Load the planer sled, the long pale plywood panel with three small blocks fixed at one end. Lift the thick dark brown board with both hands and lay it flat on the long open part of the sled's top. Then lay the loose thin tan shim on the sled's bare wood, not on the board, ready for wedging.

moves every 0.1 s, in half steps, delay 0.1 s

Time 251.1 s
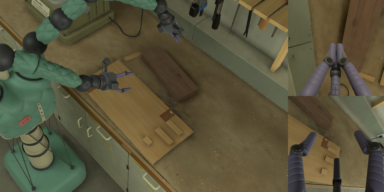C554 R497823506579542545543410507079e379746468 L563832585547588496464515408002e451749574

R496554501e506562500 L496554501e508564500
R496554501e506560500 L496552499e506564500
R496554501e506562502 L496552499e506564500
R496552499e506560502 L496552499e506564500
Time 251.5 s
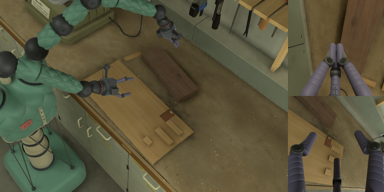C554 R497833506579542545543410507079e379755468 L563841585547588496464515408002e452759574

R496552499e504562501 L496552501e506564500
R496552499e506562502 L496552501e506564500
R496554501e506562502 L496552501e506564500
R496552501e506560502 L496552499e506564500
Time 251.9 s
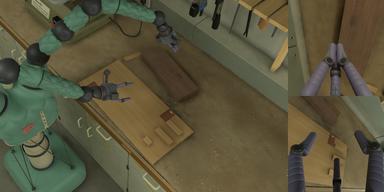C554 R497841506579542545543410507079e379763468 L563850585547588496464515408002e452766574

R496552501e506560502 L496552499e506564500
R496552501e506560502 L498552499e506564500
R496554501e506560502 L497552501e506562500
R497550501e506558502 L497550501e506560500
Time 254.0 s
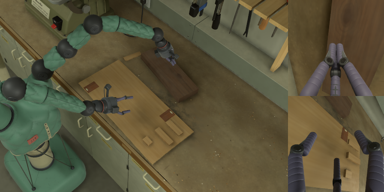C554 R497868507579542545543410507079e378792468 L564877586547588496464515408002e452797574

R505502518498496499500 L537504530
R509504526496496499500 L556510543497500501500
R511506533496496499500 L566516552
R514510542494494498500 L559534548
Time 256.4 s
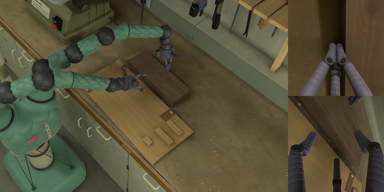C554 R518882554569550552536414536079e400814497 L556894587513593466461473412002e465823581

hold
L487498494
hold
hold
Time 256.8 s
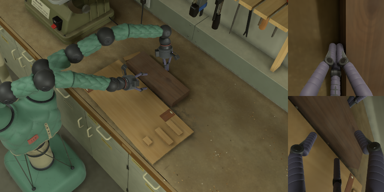C554 R518882554569551552536414536079e400814498 L554894587511593464461471413002e465824581

hold
hold
hold
hold
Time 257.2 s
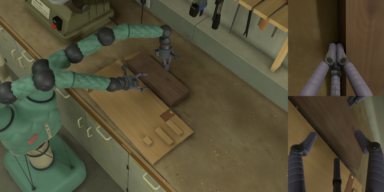C554 R518883554569551552536414536079e400814498 L554894587511593464461471413002e465824581

hold
hold
hold
hold
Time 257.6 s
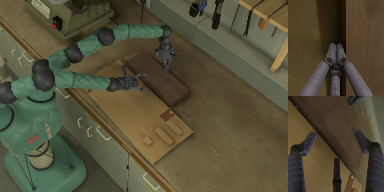C554 R518883554569551552536414536079e400814498 L554894587511593464461471413002e465824581

hold
hold
hold
hold
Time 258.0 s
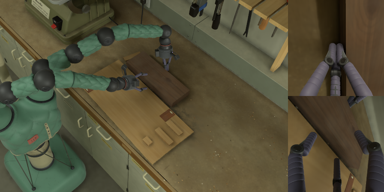C554 R518883554569551552536414536079e400814498 L554894587510593464461471413002e465824581

hold
hold
hold
hold
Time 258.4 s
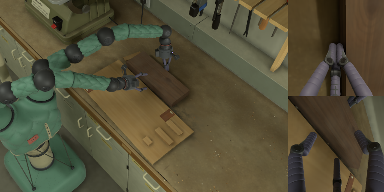C554 R518883554569551552536414536079e400814498 L554894587510593464461471413002e465824581

hold
hold
hold
hold
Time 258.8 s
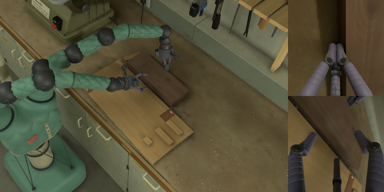C554 R518883554569551552536414536079e400814498 L554894587510593464461471413002e465824581

hold
hold
hold
hold
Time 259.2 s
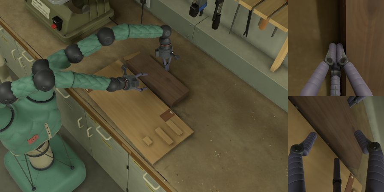C554 R518883554569551552536414536079e400814498 L554894587510593464461471413002e465824581

hold
hold
hold
hold
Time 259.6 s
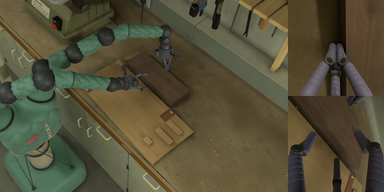C554 R518883554569551552536414536079e400814498 L554894587510593464461471413002e465824581

hold
hold
hold
hold
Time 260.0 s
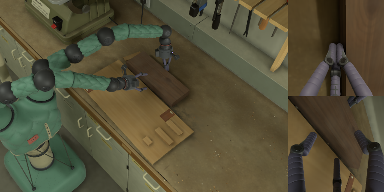C554 R518883554569551552536414536079e400814498 L554894587510593464461471413002e465824581

hold
hold
hold
hold
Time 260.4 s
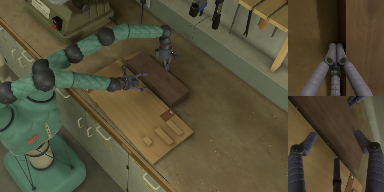C554 R518883554569551552536414536079e400814498 L554894587510593464461471413002e465824581

hold
hold
hold
hold
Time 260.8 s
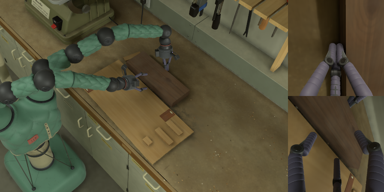C554 R518883554569551552536414536079e400814498 L554894587510593464461471413002e465824581

hold
hold
hold
hold
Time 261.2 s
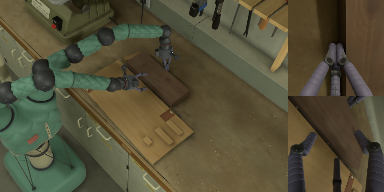C554 R518883554569551552536414536079e400814498 L554894587510593464461471413002e465824581

hold
hold
hold
hold
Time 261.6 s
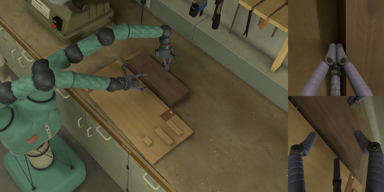C554 R518883554569551552536414536079e400814498 L554894587510593464461471413002e465824581

hold
hold
hold
hold
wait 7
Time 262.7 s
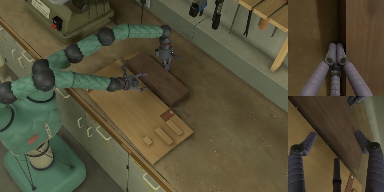C554 R518883554569551552536414536079e400814498 L554894587510593464461471413002e465824581

hold
hold
hold
hold
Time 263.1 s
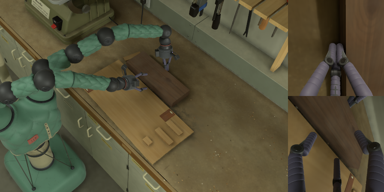C554 R518883554569551552536414536079e400814498 L554894587510593464461471413002e465824581

hold
hold
hold
hold
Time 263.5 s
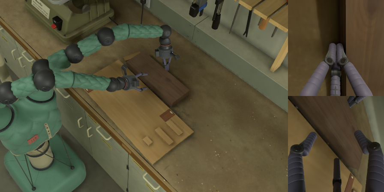C554 R518883554569551552536414536079e400814498 L554894587510593464461471413002e465824581

hold
hold
hold
R499502502
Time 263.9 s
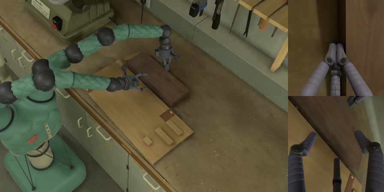C554 R518883554569551552536414536079e400814498 L554894587510593464461471413002e465824581

R505510504501498498500
R516522509501496498500 L495498496500498500500
R527530515501494496500 L497498497
R532532518501494496500 L499496496500496500500
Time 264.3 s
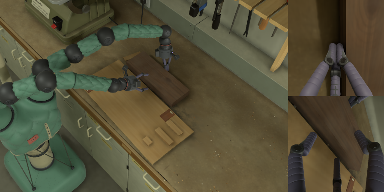C554 R521886556568550554535414537079e403820499 L554894587511593465462471412002e465823581

R533526521501496496500 L499496496500496500500
R528516519 L501496496500494500500
R519506519501498498500
R512498514501498496500 L493498496
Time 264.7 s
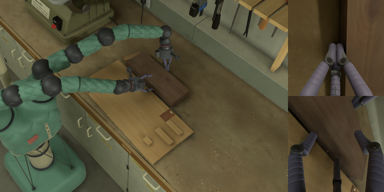C554 R527890559567549555533413537079e406831502 L555894586512593465464471411002e465823581

R508494513503500497500 L488500490497502503500
R507490513504500495500 L484504485496502505500
R510488516504500495500 L481508480493504508500
R512484521504500493500 L477512474493506510500
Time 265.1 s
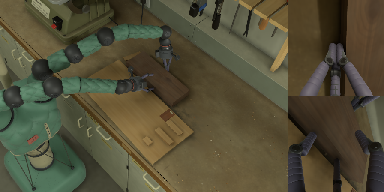C554 R528890560567548556532413537082e406833502 L555894586512593465465471411002e465823581

R516480524 L473514471491506510500
R516476522505500491497 L473510471
R516468522 L473506471
R516460522 L473498471
